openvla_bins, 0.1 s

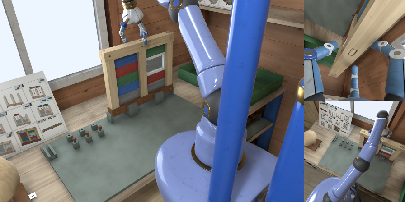R -63 -281 1147, 17 72 67, -64 -43 63, 82, tips 0 -50 146, 42 25 146, -41 24 146. Base. Camera 1519, -3 -85 -53

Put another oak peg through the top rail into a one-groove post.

128 125 126 128 128 128 141 128 128 128 128 128 128 128 128 128 128 128 128
